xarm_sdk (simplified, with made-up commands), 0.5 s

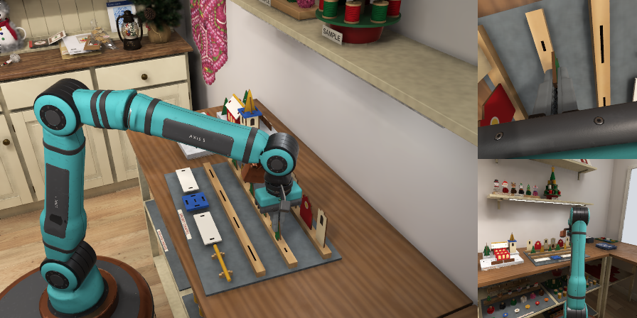R 489 -529 99, 0 0 -100, -94 34 0, 4. Base. Camera -140 -1181 893, 51 66 -54, 78 -62 -2
arm.set_servo_cartesian([488.6, -529.2, 99.3, -180.0, 0.0, -109.7])
arm.set_gripper_position(27)
base.move(0.0, 0.0, 0.0)

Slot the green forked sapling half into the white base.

arm.set_servo_cartesian([464.8, -399.8, 108.5, -179.9, -0.1, -109.1])
arm.set_gripper_position(1)
base.move(-0.2, -0.2, 0.0)
